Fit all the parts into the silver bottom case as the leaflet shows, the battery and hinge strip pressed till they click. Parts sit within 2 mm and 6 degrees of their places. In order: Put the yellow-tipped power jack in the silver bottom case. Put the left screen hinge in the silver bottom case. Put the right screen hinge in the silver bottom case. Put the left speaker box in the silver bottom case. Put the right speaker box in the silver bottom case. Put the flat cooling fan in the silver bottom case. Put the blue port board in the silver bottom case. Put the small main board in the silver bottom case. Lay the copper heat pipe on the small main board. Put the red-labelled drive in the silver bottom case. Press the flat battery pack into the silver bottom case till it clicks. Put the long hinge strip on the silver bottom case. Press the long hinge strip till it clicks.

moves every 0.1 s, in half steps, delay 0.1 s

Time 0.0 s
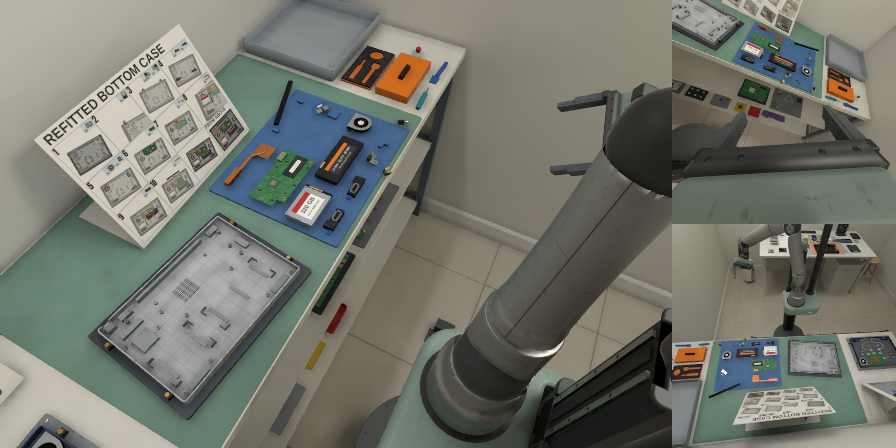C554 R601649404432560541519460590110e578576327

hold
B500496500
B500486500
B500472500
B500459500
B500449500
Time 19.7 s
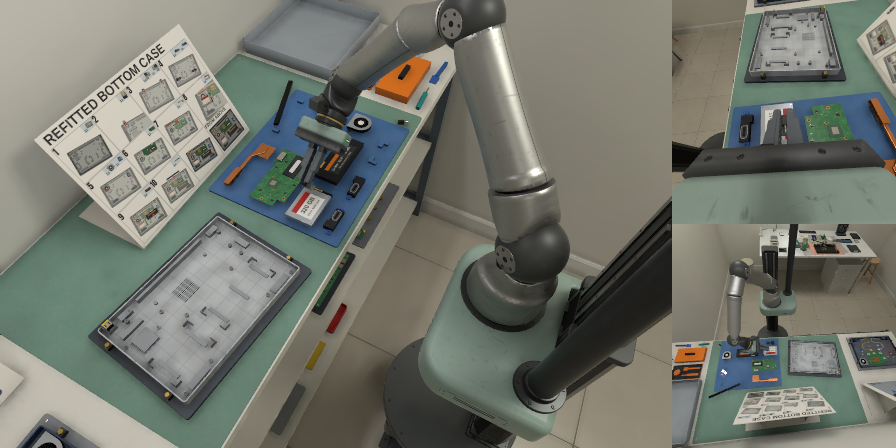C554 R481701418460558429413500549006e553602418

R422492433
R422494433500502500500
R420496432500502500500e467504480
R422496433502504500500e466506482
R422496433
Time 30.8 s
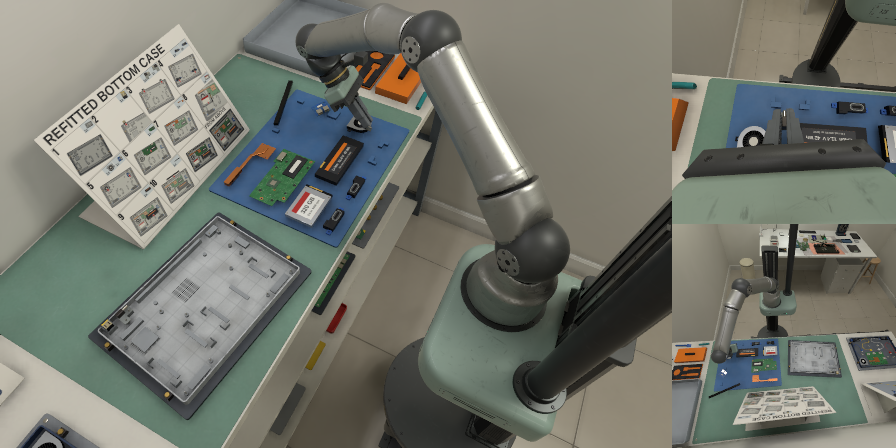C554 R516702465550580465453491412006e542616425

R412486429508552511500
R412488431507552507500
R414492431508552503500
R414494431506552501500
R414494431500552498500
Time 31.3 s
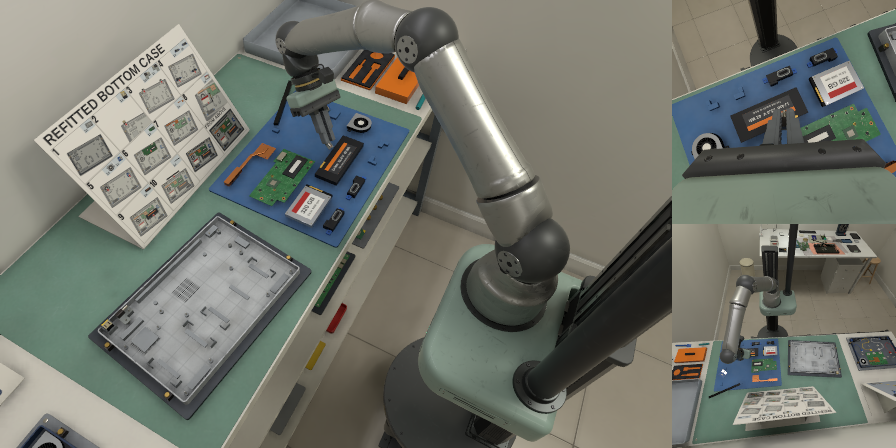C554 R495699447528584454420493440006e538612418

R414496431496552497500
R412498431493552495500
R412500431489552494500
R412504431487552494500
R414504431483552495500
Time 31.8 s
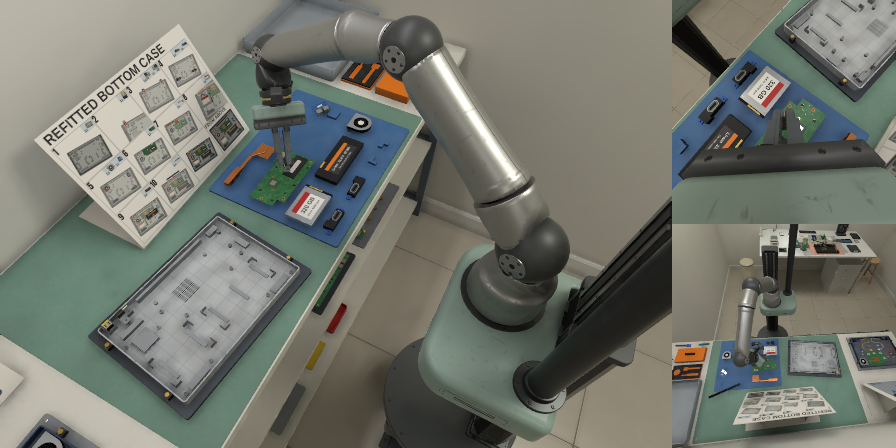C554 R470699428506579439401496486006e532613414

R414506431480552499500
R416508432480552501500
R416512432480550501500
R414516433479550503500
R417524436481550503500
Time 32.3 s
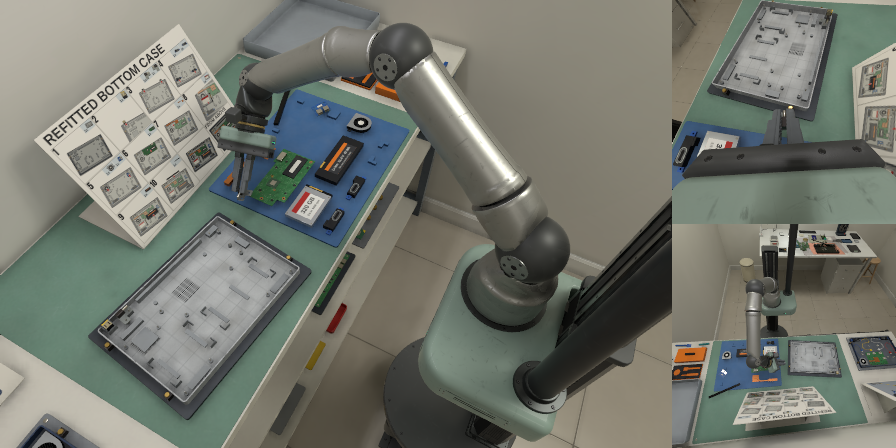C554 R444702408470564429407499538006e528615412

R426530441485546504500
R446536457491532503500
R469538477498520502500
R487528490
R498516498
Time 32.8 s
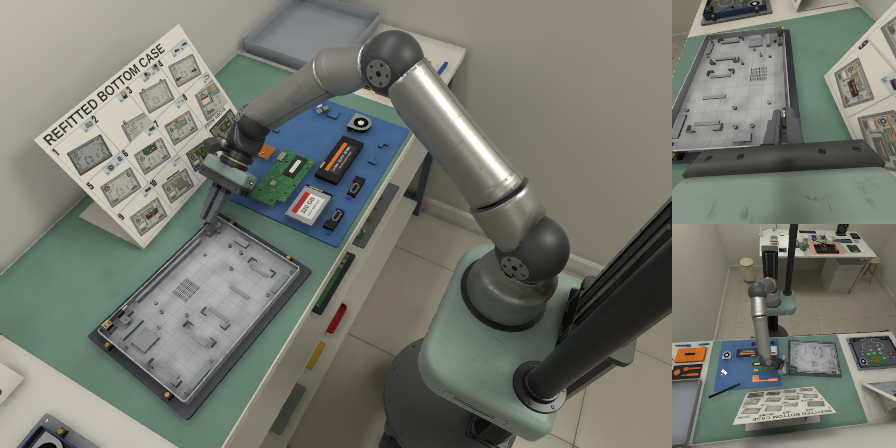C554 R434709399455560434418500557006e525617411

R500508500
R500506500
hold
hold
hold
R500500500500500502500
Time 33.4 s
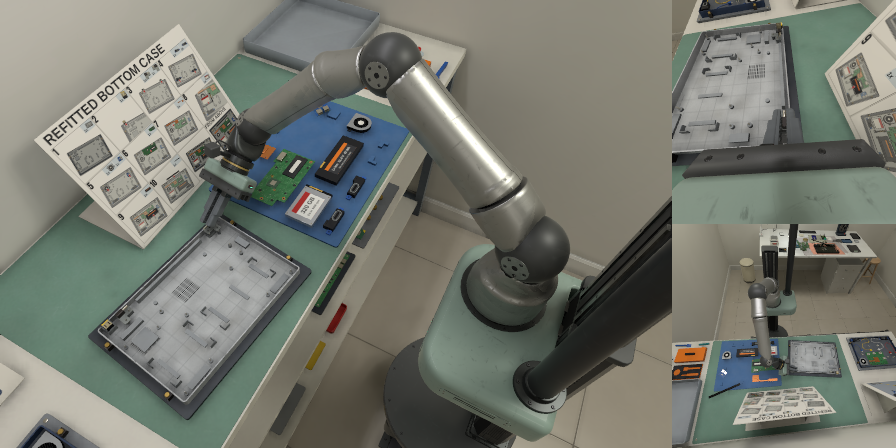C554 R434711399455560434418500557006e525618411

R500500502499500504500
R502502502499500504500e508504513
R502506500499500504500
R500508500
R500510500
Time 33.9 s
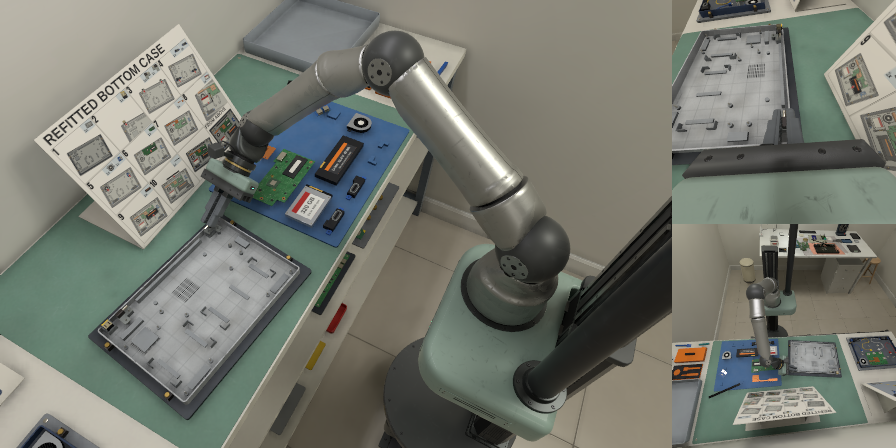C554 R434712399453558434418498557006e526619414

R500508500
R500506500
R500504500
hold
hold
R500500500500500500510
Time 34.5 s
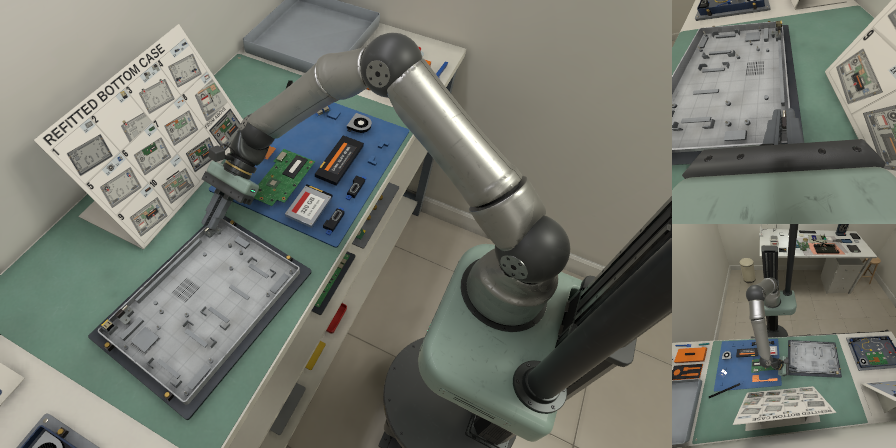C554 R434713399453558434418498557006e525620414

R500500500500500500506
hold
hold
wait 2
R502484502
R507472507500502500540
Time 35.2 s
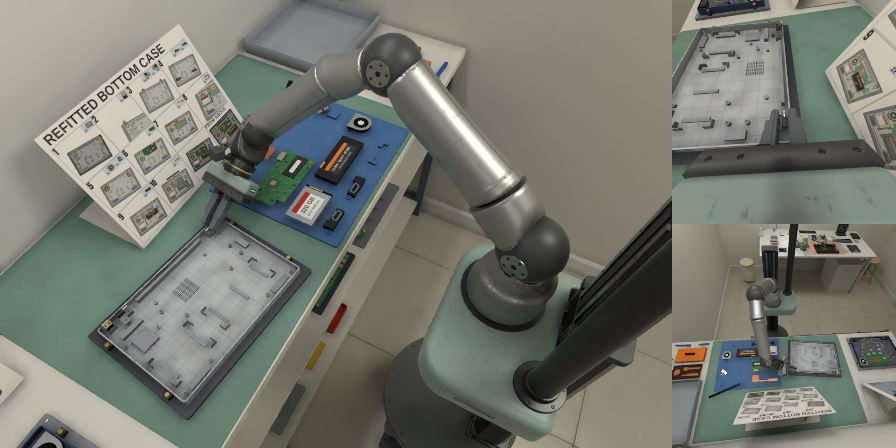C554 R434713399453558434418498557012e526619414

R526468527502510498540
R545472546502516498540
R554476555500516498521
R552484557500516498500
R540492543500512498500
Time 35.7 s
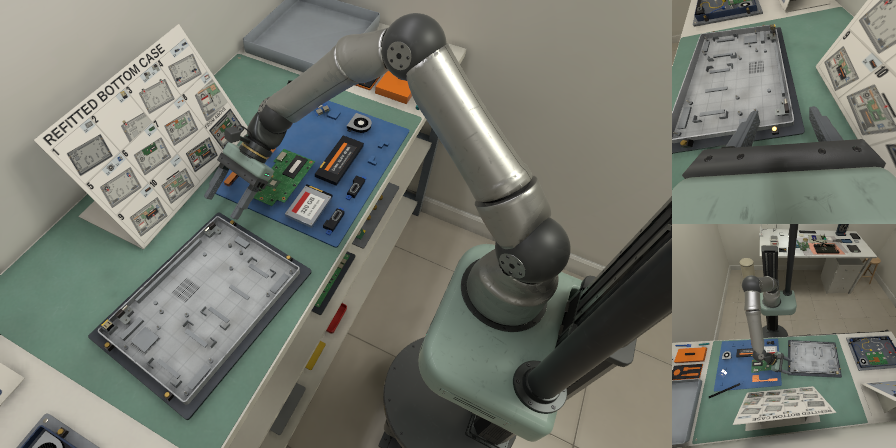C554 R444705410446559440425498566072e537609415

R528494527500508500500
R512498514500504500500
R503500505
hold
hold
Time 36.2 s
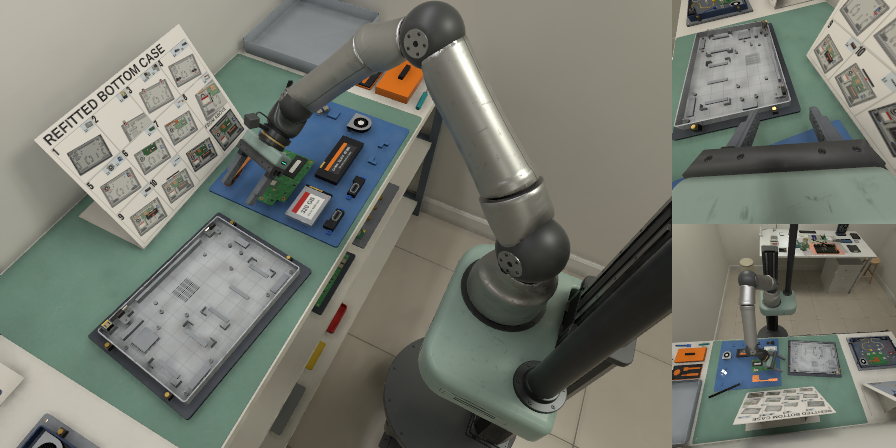C554 R449704415443559443429498570072e540608416

B500501500
B500505500
B500511500
B500519500
B500526500
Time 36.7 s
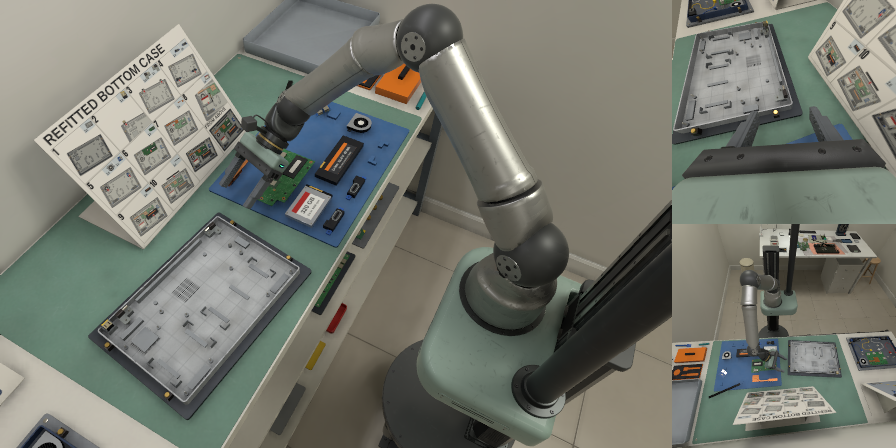C554 R446704410443559443428498570072e538608412

B500534500
B499541500
B499547500
B500552500
B500556500
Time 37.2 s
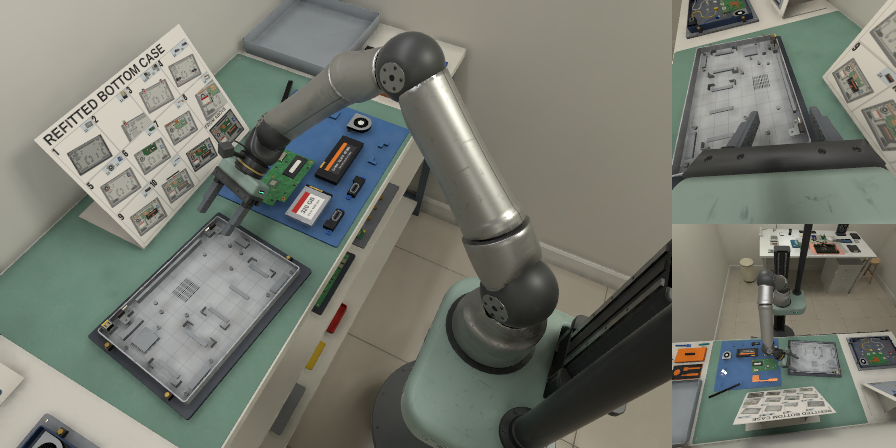C554 R436704390443559443428498570072e527608391

B500561500
B500564500
B500567500
B500568500
B499569500
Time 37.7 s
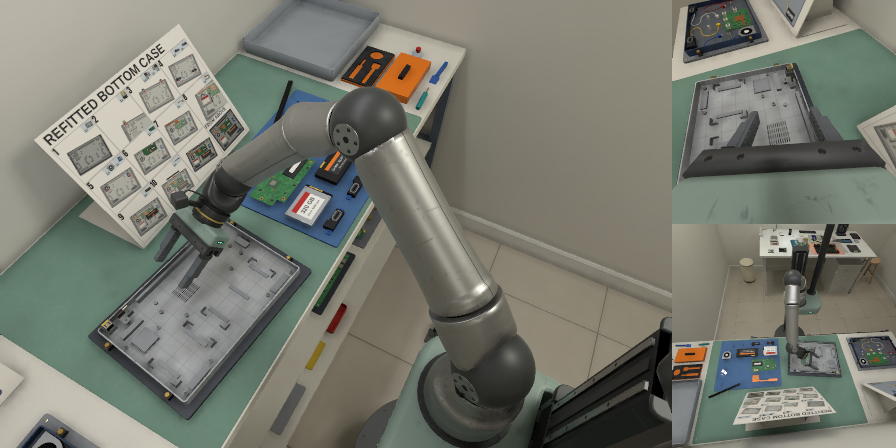C554 R419704358443559443428498570072e510608359

B499569501
B500568500
B500567500
B500564500
B500560500
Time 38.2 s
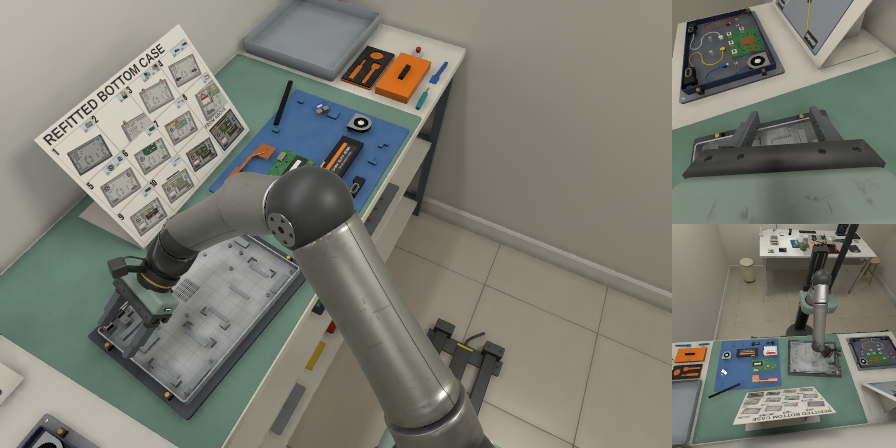C554 R400704321443559443428498570072e493608325

B500556500
B500551500
B500545500
B500539500
B500532500
